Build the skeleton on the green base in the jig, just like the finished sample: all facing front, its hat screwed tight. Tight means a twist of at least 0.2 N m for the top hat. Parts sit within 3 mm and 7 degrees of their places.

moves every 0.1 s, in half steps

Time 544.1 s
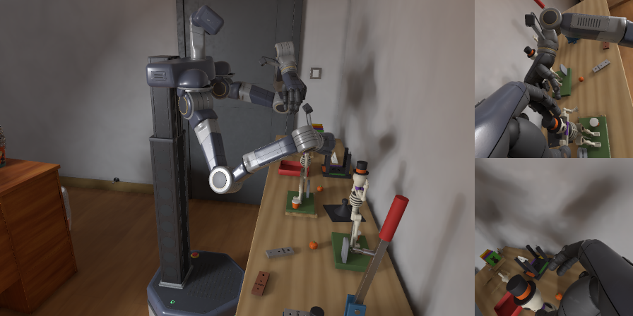C521 R569589531487541590599500515056t515511624i523582625m506582625r490540566l479540559e489613500 L547566561499600501472498596042t515482624i524425626m506424625r490460566l478461559e552571635

R504476465 L483500515e504492518
R503480472 L487498510e503492516
R500488487
R499496498
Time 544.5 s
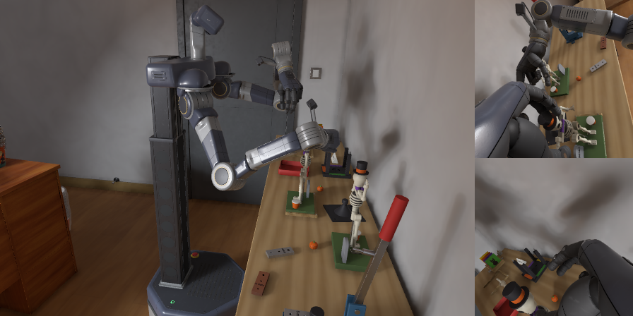C521 R570585525487542590599500515056t515511624i523582625m506582625r490540566l479539560e491609496 L545565563499600501472498596042t515482624i524425626m506424625r490460566l478461559e553569639

hold
hold
hold
hold
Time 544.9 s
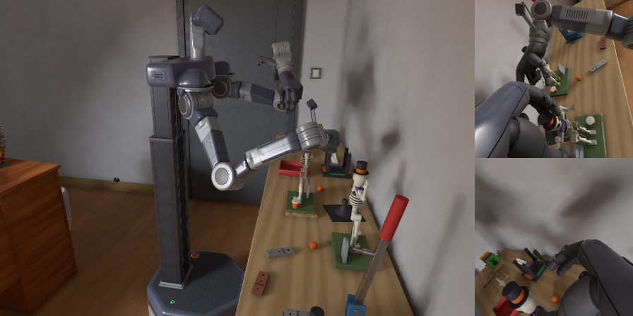C521 R570585525487542590599500515056t515511624i523582625m506582625r490540566l479539560e490609496 L545566563499600501472498596042t515482624i524425626m506424625r490460566l478461559e553570639

hold
hold
hold
hold
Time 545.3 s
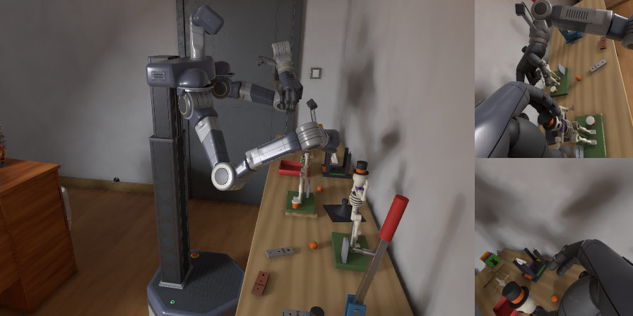C521 R570585525487542590599500515056t515511624i523582625m506582625r490540566l479539560e490609496 L545566563499600501472498596042t515482624i524425626m506424625r490460566l478461559e553570638

done
